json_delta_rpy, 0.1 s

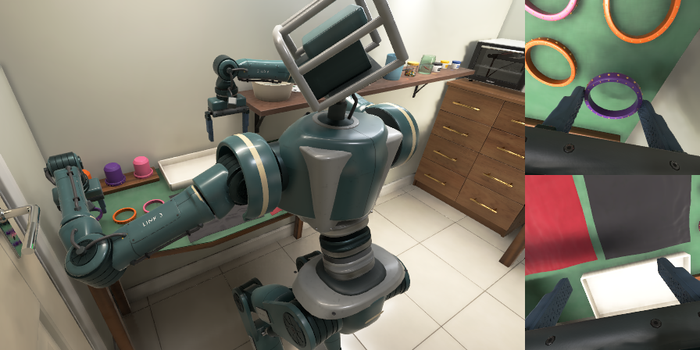R 392 104 965, 0 0 -100, 0 100 0, 110. L 412 559 792, 29 0 -96, -2 100 0, 70. Base. Camera -411 441 1374, 72 -42 -55, -49 -87 2

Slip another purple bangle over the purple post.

{"left": {"position": {"x": 6.1, "y": -3.0, "z": 12.5}, "grip": 0.60}}
